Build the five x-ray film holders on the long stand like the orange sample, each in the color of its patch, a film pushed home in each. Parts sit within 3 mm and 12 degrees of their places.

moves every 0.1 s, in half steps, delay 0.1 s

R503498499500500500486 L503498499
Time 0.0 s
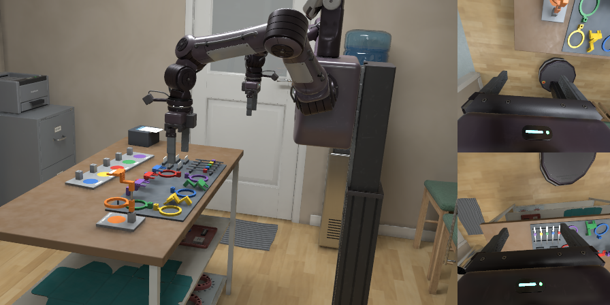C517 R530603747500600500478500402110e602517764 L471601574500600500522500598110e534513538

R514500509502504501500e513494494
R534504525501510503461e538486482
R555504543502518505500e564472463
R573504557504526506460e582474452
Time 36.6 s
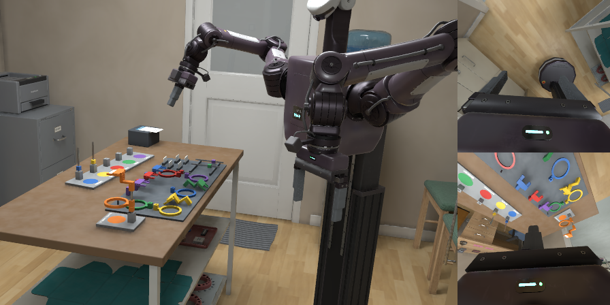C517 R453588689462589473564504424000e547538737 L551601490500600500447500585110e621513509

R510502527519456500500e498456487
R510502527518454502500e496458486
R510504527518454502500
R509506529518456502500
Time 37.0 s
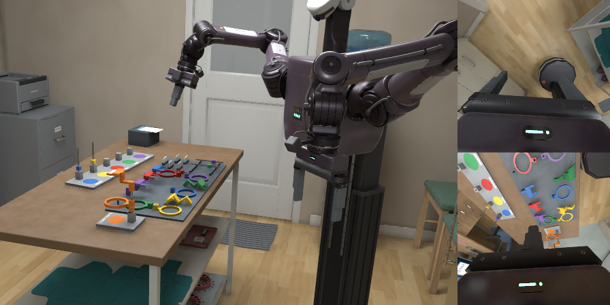C517 R454589696471592474587513452000e547530735 L551601490500600500447500585110e621513509

R508508530519456500500
R509516529517454500500
R509524529517454500510
R508532530518456502506
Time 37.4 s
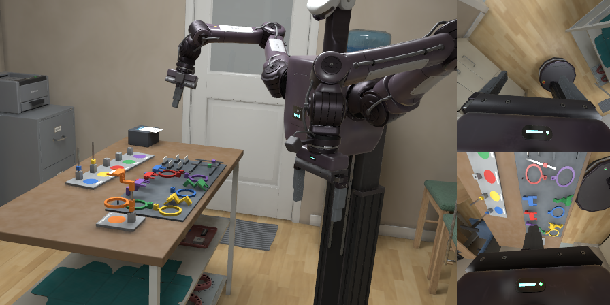C517 R456592702480595478598518487000e544524732 L551601490500600500447500585110e621513509

R509542529518454502508
R509550529518454502500
R508558530519456500500
R508566530519456500504
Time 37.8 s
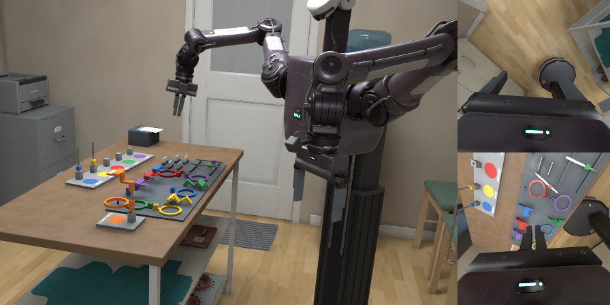C517 R457603708485598485596518524006e541521730 L551601490500600500447500585110e621513509

R507572530518454502508
R507574530518454502500
R508574530518456502503
R508574532518456502500
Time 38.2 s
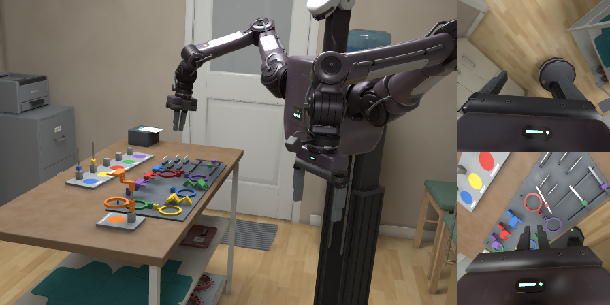C517 R458619715488599495581513557017e536521730 L551601490500600500447500585110e621513509

R507576530517454500505
R507576530517456500500
R506576525513460498500
R507574517502472488500
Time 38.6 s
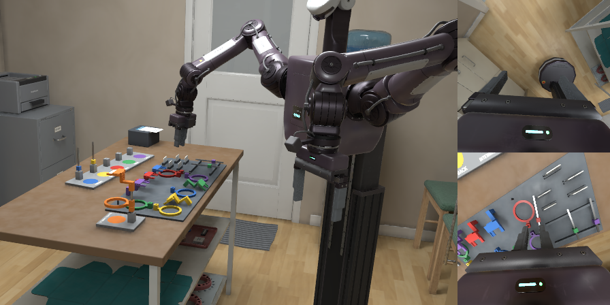C517 R459637722489599504557503582022e528523729 L551601490500600500447500585110e621513509

R510570508493484478500
R508552501491494478500
R505532498493498485500
R505512498496500492500
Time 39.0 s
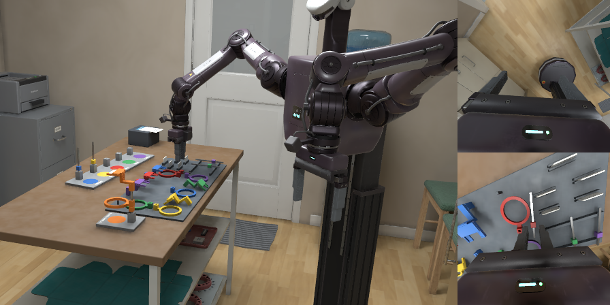C517 R460651724503600498547500588022e517532729 L551601490500600500447500585110e621513509

R504500499
hold
hold
hold
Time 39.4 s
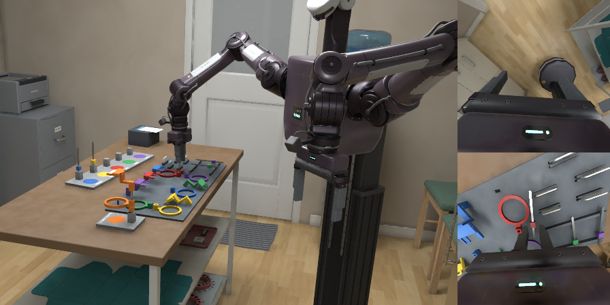C517 R461652724505600498547500588022e515535729 L551601490500600500447500585110e622513509

hold
hold
hold
hold
R505506498493500489500
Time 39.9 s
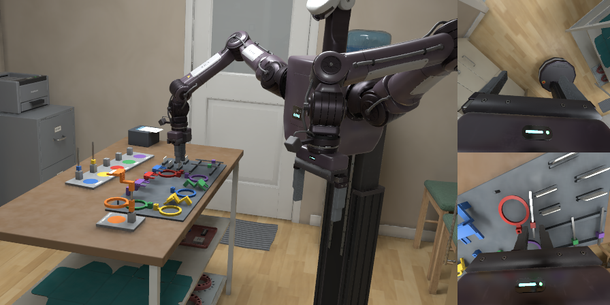C517 R460652724505600498547500588022e515535729 L551601490500600500447500585110e621513509

R510516495488500481500
R510524495485500476500
R510524495484500473500
R510522495488502479500
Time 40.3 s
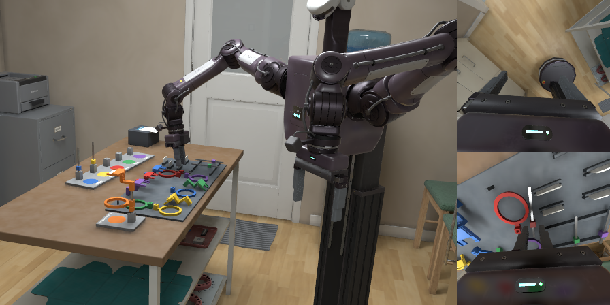C517 R462656723520597488547501588022e510542728 L551601490500600500447500585110e621513509

R508522496494502487500
R508522496496500494500
R507522498
R504514501
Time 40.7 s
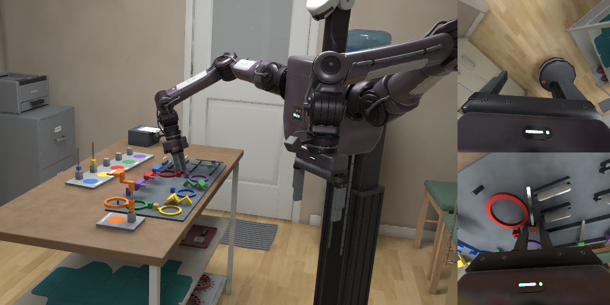C517 R463661722529594483548501588022e505554727 L551601490500600500447500585110e622513509

hold
hold
R503498499502500501478
hold
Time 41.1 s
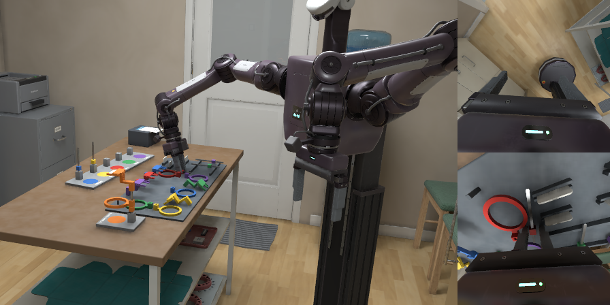C517 R463663722529594483548501588022e505556726 L551601490500600500447500585110e622513509

R503496499500500500500
hold
hold
hold
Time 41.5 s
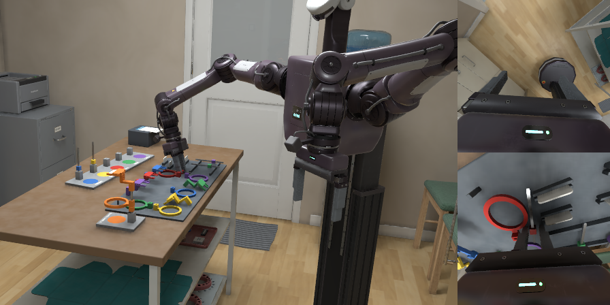C517 R463663722529594483548501588022e505556726 L551601490500600500447500585110e622513509

hold
hold
hold
hold
R500476500504500506500
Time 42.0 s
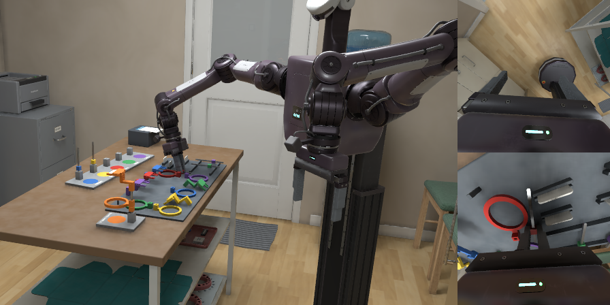C517 R463663722529594483548501588013e505556726 L551601490500600500447500585110e622513509

R497454503508500513500
R483448505512500525500
R464452506517498538500
R433458509521496543500
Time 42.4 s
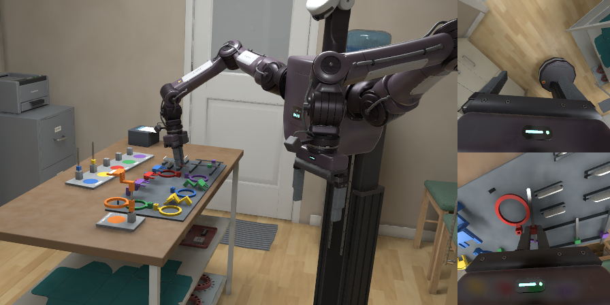C517 R459654723515598491547501588013e509543728 L551601490500600500447500585110e622513509

R407466512520496545500
R394470514520496545500
R391468515520496545500
R393470516520496545500
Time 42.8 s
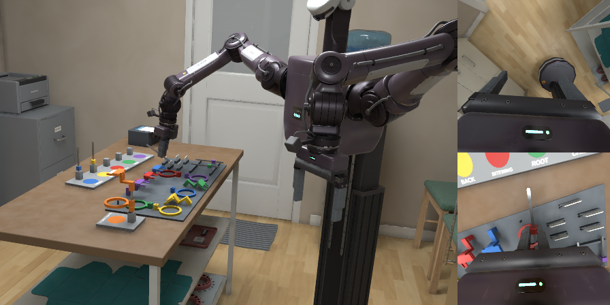C517 R438647726481598507544502590013e513536728 L551601490500600500447500585110e621513509

R395470514521494548500
R395472514521494548500
R395476514522496546500
R395480514522496546500
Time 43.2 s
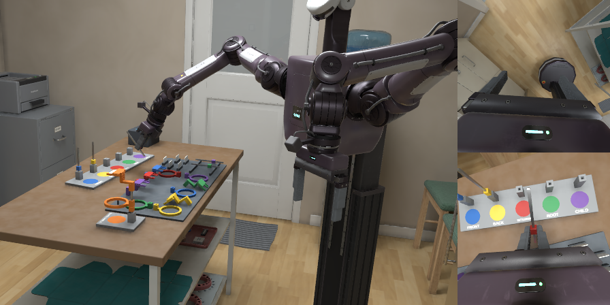C517 R414641729448583520540503592013e512539728 L551601490500600500447500585110e622513509

R396482512522494546500
R401484512522494546500
R411490511520496547500
R438504508520496545500
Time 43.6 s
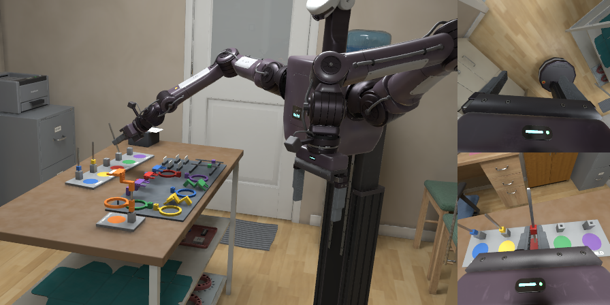C517 R391637732423557529536501593013e507550727 L551601490500600500447500585110e622513509

R466518505519498543500
R488520504512500532500
R499516502508500520500
R504508499505500510500
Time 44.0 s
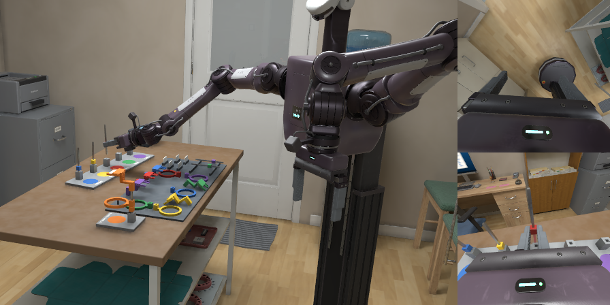C517 R383640733411530533535501594013e503566724 L551601490500600500447500585110e622513509

hold
hold
hold
hold
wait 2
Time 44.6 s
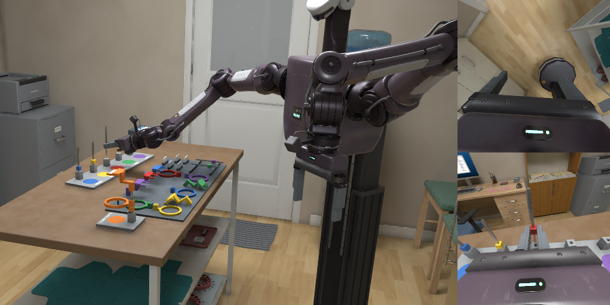C517 R384641733410528533535500594013e503569723 L551601490500600500447500585110e622513509

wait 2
R503508499
R504516499
R504518499
R503518499501498498500
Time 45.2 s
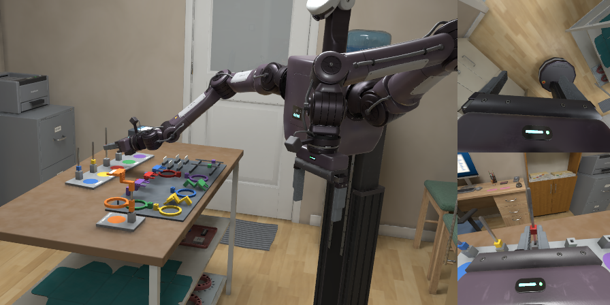C517 R384643733410528533535500594013e503571723 L551601490500600500447500585110e622513509

R503522499
R504526499500500500500
R504526499
R503524499
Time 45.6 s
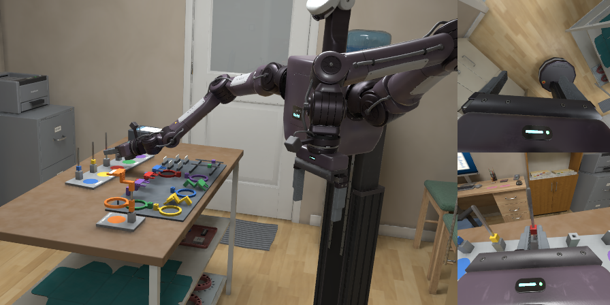C517 R384649733410528533534500594013e502576721 L551601490500600500447500585110e622513509

R503514499
hold
hold
R504498499500500500510
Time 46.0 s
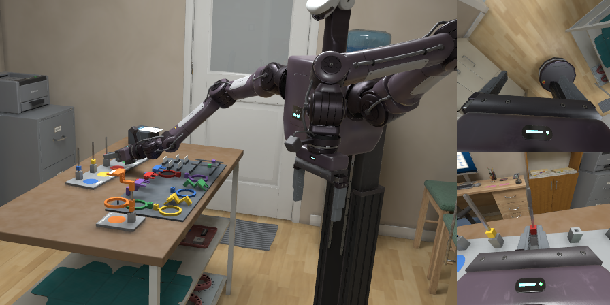C517 R384652733410528533534500594013e502579719 L551601490500600500447500585110e622513509

R504498499500500500509
hold
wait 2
R502496501
hold
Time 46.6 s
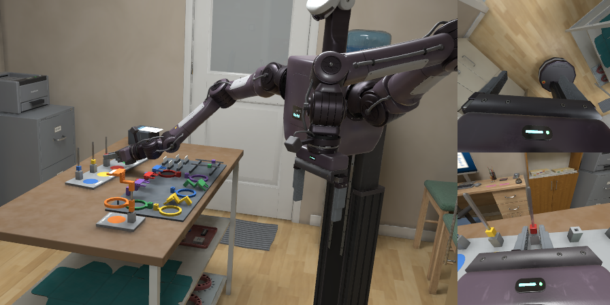C517 R384653733410528533534500594022e502579720 L551601490500600500447500585110e622513509

hold
hold
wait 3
R503466499
R503432499499500497500
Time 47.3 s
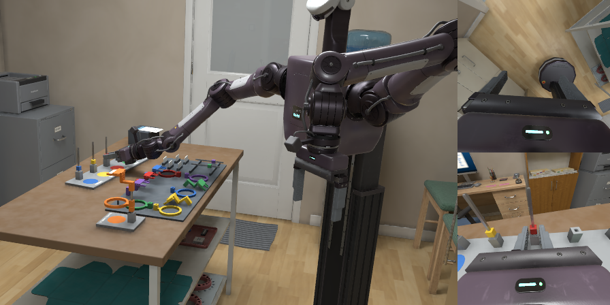C517 R384652733410528533534500594022e502579719 L551601490500600500447500585110e622513509

R502408501494500487500
R505400498491500476500
R506390496490500469500
R508386496487500466500
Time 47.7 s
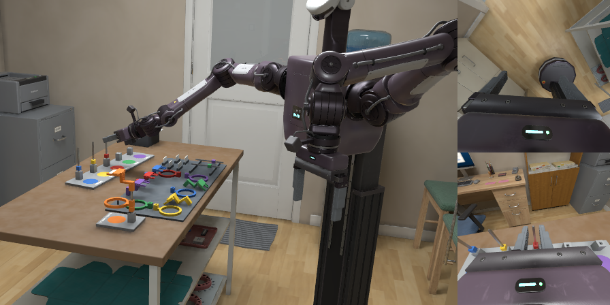C517 R384632732414541531534500594022e504560726 L551601490500600500447500585110e622513509

R511384500487500464500e524448510
R519390500487500464500
R556414505488498468500
R596444510491496471500
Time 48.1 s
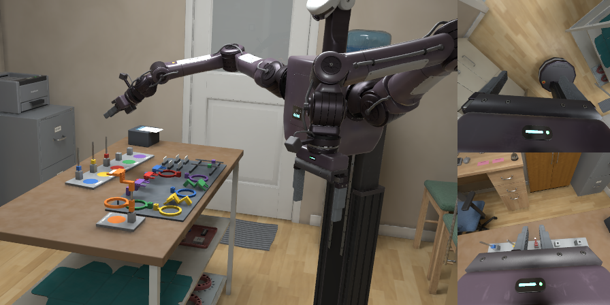C517 R387608732428564526534500594022e509546728 L551601490500600500447500585110e622513509

R617462511492496474500
R623474511491496476500e573438509
R625488512491496476500e576450506
R624504514493496477500e573458502
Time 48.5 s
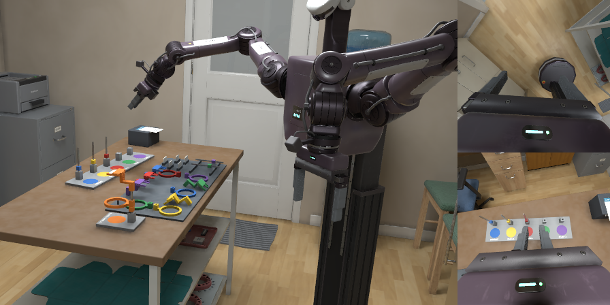C517 R413600735441578520531499595022e524529731 L551601490500600500447500585110e622513509

R623522513493496477500
R619538512493494478500
R614552512493494478500
R608564512493496478500
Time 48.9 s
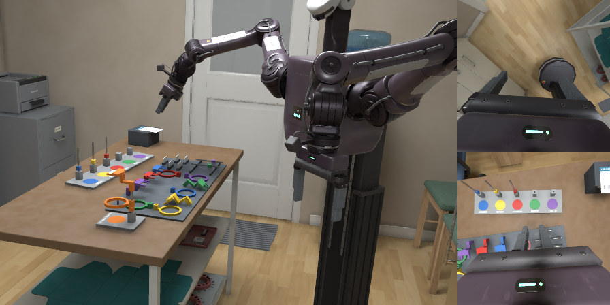C517 R440606738455588514528499596022e541521731 L551601490500600500447500585110e621512509

R600574512494496481500
R596578510495496483500
R594582510495496483500
R592582511495496483500e507512505
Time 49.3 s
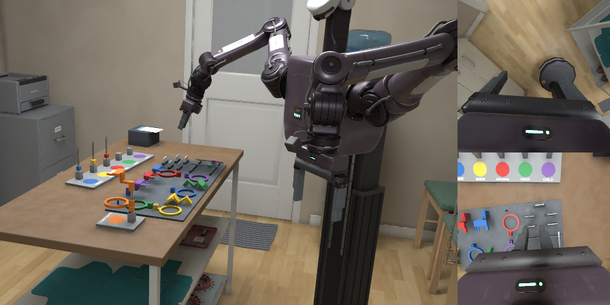C517 R462623741467594509525499597022e549519730 L551601490500600500447500585110e621512509

R585578511494498481500e500514506
R576574507495498479500
R556572505494498475500
R535568502493500470500
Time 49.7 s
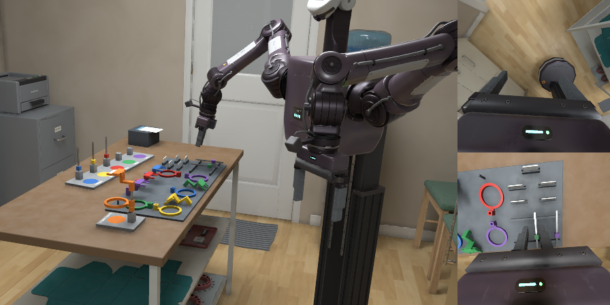C517 R479641743482598505523500597022e549522731 L551601490500600500447500585110e621513509

R519552500495500473500
R509534499496500482500
R506514500497500490500
hold
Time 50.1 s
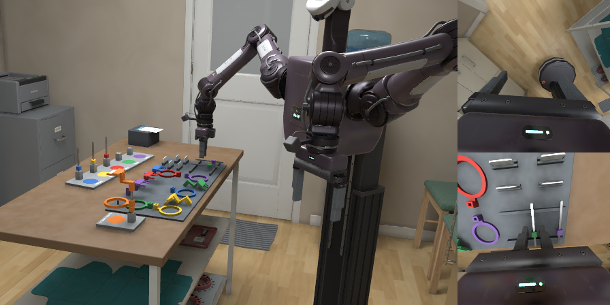C517 R482652742499600500522500597022e536527733 L551601490500600500447500585110e621513509

hold
R501498498
hold
hold
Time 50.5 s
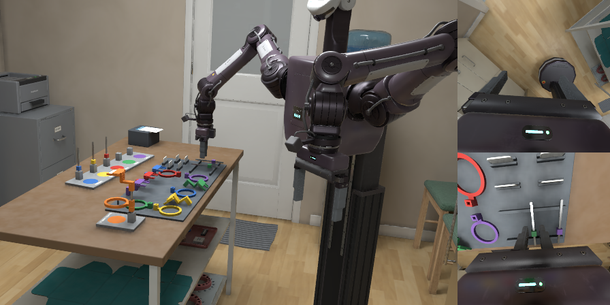C517 R483651743500600500522500597022e535528733 L551601490500600500447500585110e621513509

hold
hold
hold
R507506498497500490500
R509514499495500479500
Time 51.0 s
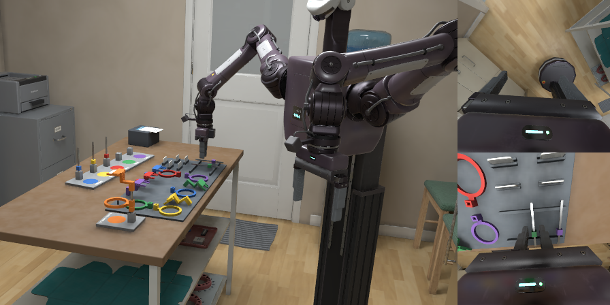C517 R483652743500600500522500597022e535528733 L551601490500600500447500585110e621513509

R507518498493500470500
R510520497492500468500
R510522497493500472500
R509524499496500480500
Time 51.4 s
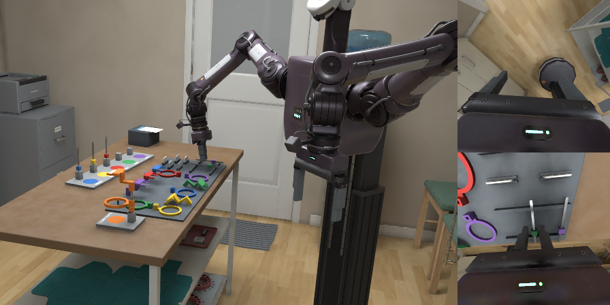C517 R484656742520598495522500597022e523535732 L551601490500600500447500585110e621513509

R507526498500500489500
R505526498
R503516499500500500500
R502504501
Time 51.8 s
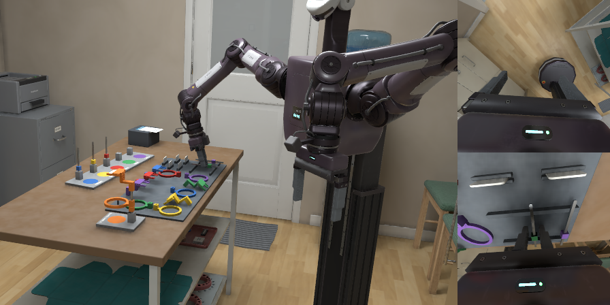C517 R485662742530595493522500597022e516542731 L551601490500600500447500585110e621513509

hold
R502498501500500500478
hold
R503498499
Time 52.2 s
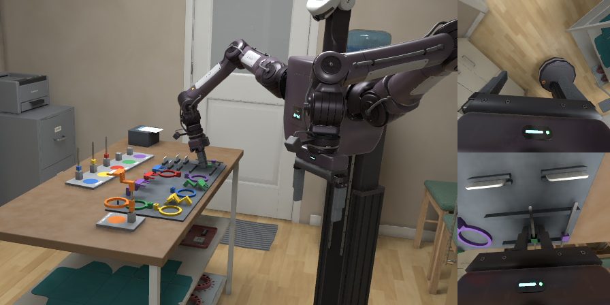C517 R485662742530595493523500597022e516542731 L551601490500600500447500585110e621513509

hold
hold
hold
hold
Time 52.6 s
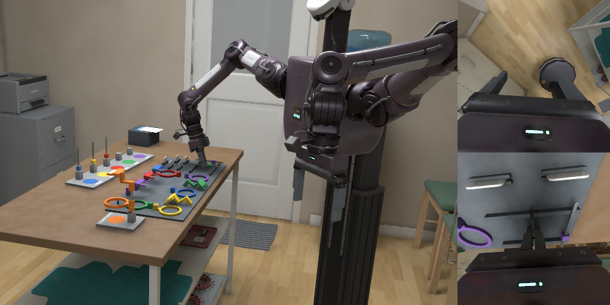C517 R485662742530595493523500597004e516542731 L551601490500600500447500585110e621513509

hold
R500476500502500507500
R496454501503500516500
R478444503507500530500e562452511
R453444507511502542500e569456509
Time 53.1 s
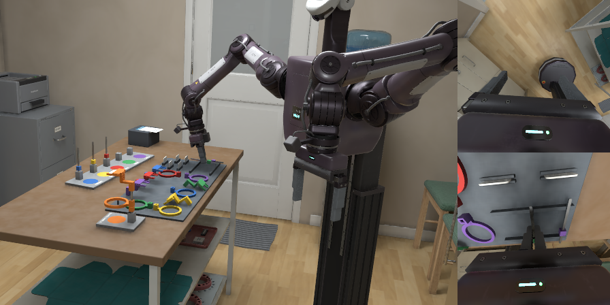C517 R483656742522597495522500597004e520537732 L551601490500600500447500585110e621513509

R419450512512504544500e549472504
R389454514512504544500e524494504
R374456515512504544500e509508505
R373456517512504544500e502512505
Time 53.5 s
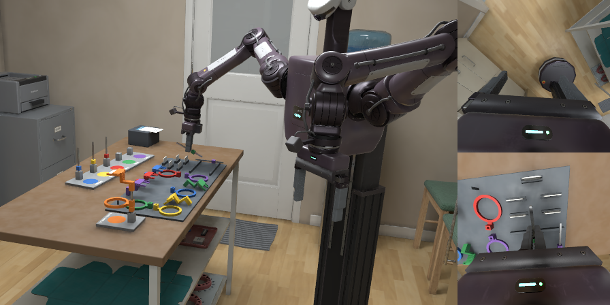C517 R463645745488599504525499597004e531531733 L551601490500600500447500585110e621513509

R376458516514504545500e494518504
R377460519514504545500e486524504
R375464518513504547500
R371470517515506548500
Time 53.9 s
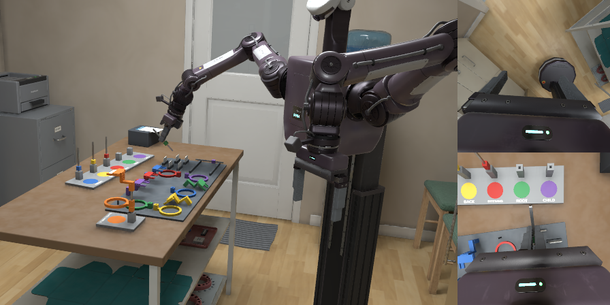C517 R434637749456589514529499596004e530535734 L551601490500600500447500585110e621513509

R371476517515506548500
R374480515515504548500
R382484516514504545500
R395488514514504545500
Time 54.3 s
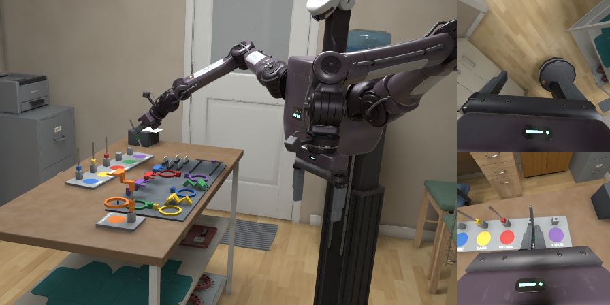C517 R405632752429566525533500594004e521543733 L551601490500600500447500585110e621513509

R426504510516502544500
R458518504515502541500
R484520503512500534500
R500516500507498522500
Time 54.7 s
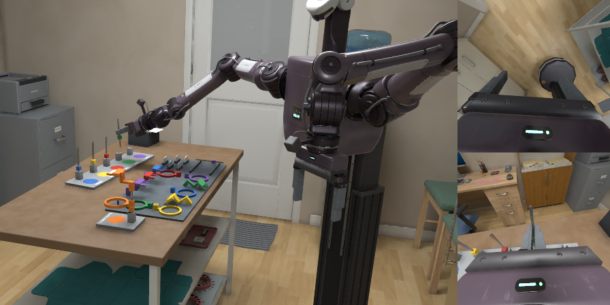C517 R390633755413538532535501594004e509554729 L551601490500600500447500585110e622513509

R504508499505500510500
hold
hold
hold
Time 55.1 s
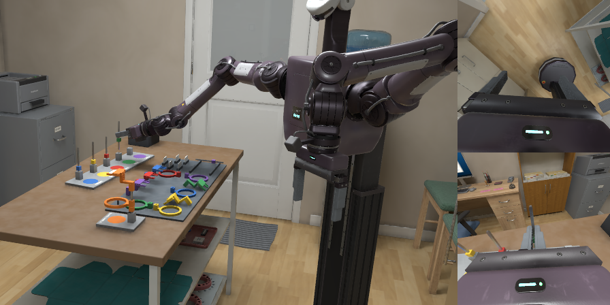C517 R391635755411530533535500594004e506558727 L551601490500600500447500585110e622513509

hold
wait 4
R503506499
R501516498499500497500
R500520500
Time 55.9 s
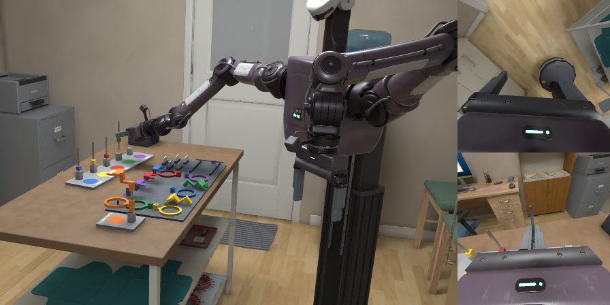C517 R390636755411531533535500594004e506559727 L551601490500600500447500585110e622513509

R502518501
R504522499
R504526499
R504530499
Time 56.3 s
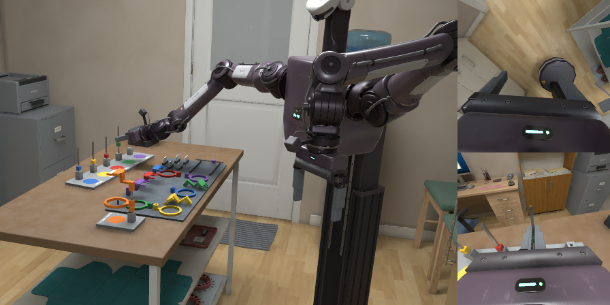C517 R390641755411531533535500594004e504562725 L551601490500600500447500585110e622513509

R503526499
R503514499
hold
hold
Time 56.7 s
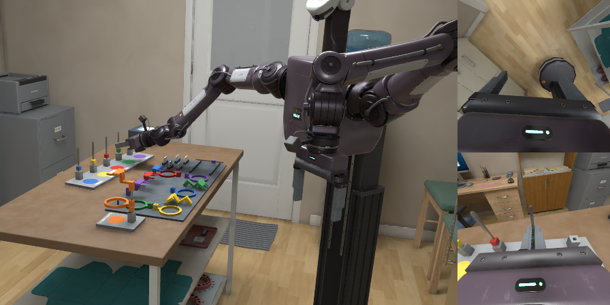C517 R390647755411532533535500594004e502566723 L551601490500600500447500585110e622513509

hold
R504496499500500500520
hold
hold
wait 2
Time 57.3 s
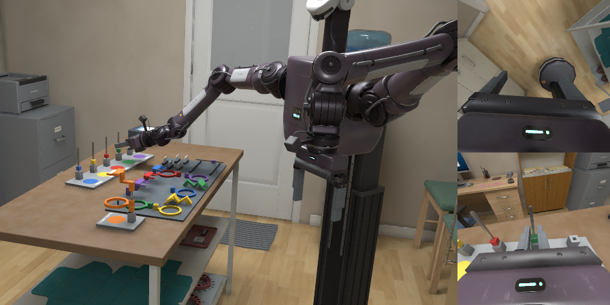C517 R390647755411532533535500594021e502566723 L551601490500600500447500585110e622513509

R501498498
hold
hold
hold
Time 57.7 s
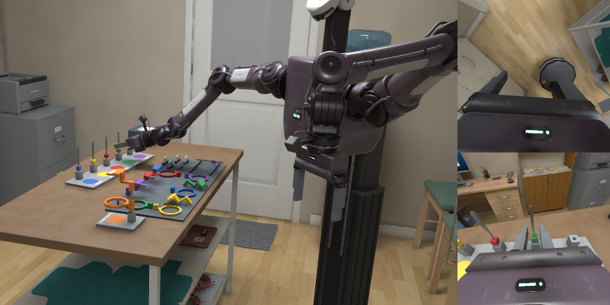C517 R390647755411532533535500594024e502566723 L551601490500600500447500585110e622513509

hold
hold
hold
R504496499
hold
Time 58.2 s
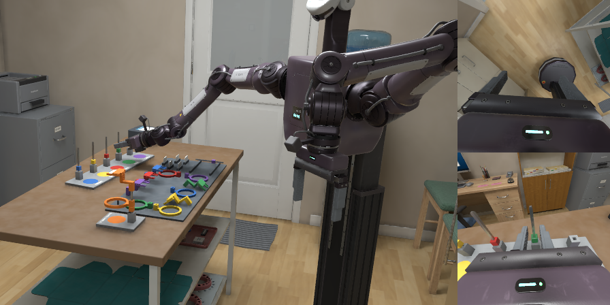C517 R390647755411532533535500594024e502566723 L551601490500600500447500585110e622513509

hold
hold
R503466499
R503436499499500496500
R504428501494500481500
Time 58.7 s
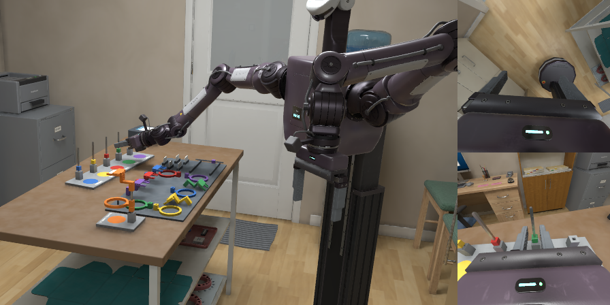C517 R390644754411532533535500594024e503564724 L551601490500600500447500585110e622513509

R505436498488500466500
R507438498485500459500
R516442497484498456500
R551460501485498459500
